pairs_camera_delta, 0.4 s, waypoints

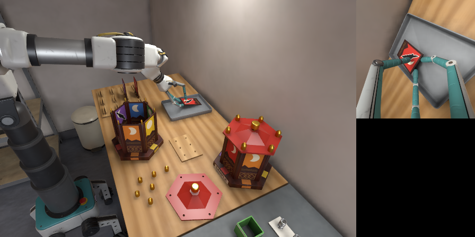R 23 -97 1144, 56 48 68, -74 65 15, 33, tips 0 -23 199, 20 12 199, -20 12 199. Camera 674, 1 -78 -63

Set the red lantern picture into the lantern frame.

position x=-19 y=-26 z=-27 rotation rx=-0.3 ry=+0.0 rz=+0.7 grip=-1 thumb thumb_x=+0 thumb_y=+0 thumb_z=+0 index index_x=+0 index_y=+0 index_z=+0 middle middle_x=+0 middle_y=+0 middle_z=+0
